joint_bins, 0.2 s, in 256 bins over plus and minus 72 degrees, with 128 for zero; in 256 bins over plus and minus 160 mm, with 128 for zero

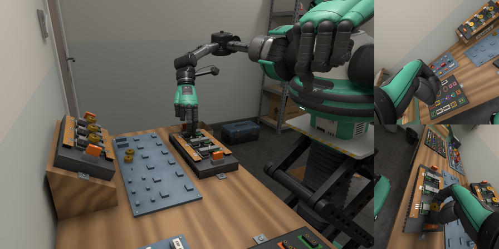R joints 117 76 -114 120 111 -50 -36, 429 -194 73, 1 0 -100, 35 94 0, 18, tips 15 30 124, 24 64 126, 6 63 125, -10 41 57, -22 41 52. L joints 126 73 -79 123 89 -92 50, 431 243 306, 0 0 -100, -100 1 0, 0, tips 21 -44 81, 17 -48 125, 6 -43 74, -10 -40 66, -22 -38 60. Torso joints 224. Base. Camera 736 500 387, -36 -85 -38, -92 39 0

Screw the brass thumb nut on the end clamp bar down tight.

130 134 126 141 92 132 184 8 128 127 128 128 129 128 128 128 128 128 128 128 128 128 128 128 128 128 128 128 128 128 0 128 128 128 128 128 128 128 128 128 128 128 128 128 128 128 128 128 128 128
